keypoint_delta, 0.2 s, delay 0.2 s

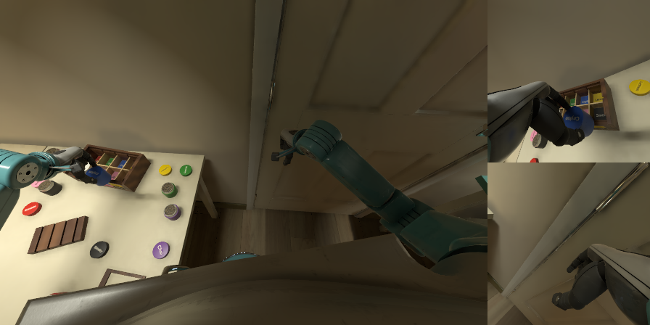R 137 477 341, 0 100 1, -6 -1 100, 33, tips 16 14 124, 15 79 125, 6 44 74. L -472 473 266, 0 100 -1, 39 -1 -92, 28, tips 15 -17 124, 15 -75 125, 6 -44 63. Base. Head -9 57. Camera 619, 0 84 54, 100 0 0

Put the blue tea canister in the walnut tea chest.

R500500500500500504500500495t500500500i500500500m500500500 L485499575501501520497500482t501488498i501513498m500499500 B500500500
